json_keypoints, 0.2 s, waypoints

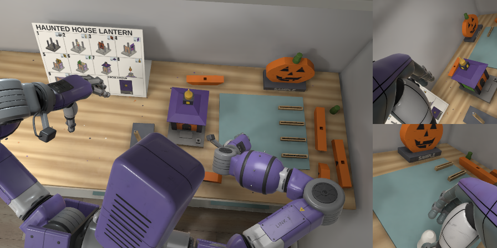R 482 -208 88, 26 22 -94, 62 -78 -1, 38, tips 15 20 124, 24 73 125, 6 74 125, -10 40 66. L 351 180 501, 0 0 -100, -91 42 0, 96, tips 15 12 123, 21 -106 124, 4 -106 125, -13 -107 122. Base. Camera 111 -113 1146, 36 8 -93, 20 -98 0
{"right": {"points": [451.2, -234.3, 201.5, 463.8, -185.5, 88.7, 500.3, -231.1, 88.2], "thumb": [14.6, 20.1, 124.1], "index": [24.2, 73.3, 125.3], "middle": [6.0, 73.5, 125.0], "ring": [-9.7, 40.1, 65.7]}, "left": {"points": [351.5, 179.7, 621.0, 298.5, 204.7, 501.2, 403.8, 155.8, 500.7], "thumb": [15.0, 12.0, 123.1], "index": [21.1, -105.7, 124.2], "middle": [4.0, -106.2, 125.3], "ring": [-12.5, -106.9, 121.5]}, "base": [0.0, 0.0, 0.000]}

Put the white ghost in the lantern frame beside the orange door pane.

{"right": {"points": [450.0, -233.4, 185.3, 464.1, -185.4, 72.4, 500.4, -231.5, 72.6], "thumb": [14.2, 19.8, 124.1], "index": [24.1, 72.5, 125.5], "middle": [6.0, 73.4, 124.9], "ring": [-9.8, 40.5, 65.4]}, "left": {"points": [351.6, 179.6, 621.0, 298.6, 204.6, 501.3, 403.9, 155.7, 500.8]}, "base": [-0.2, -0.1, 0.000]}
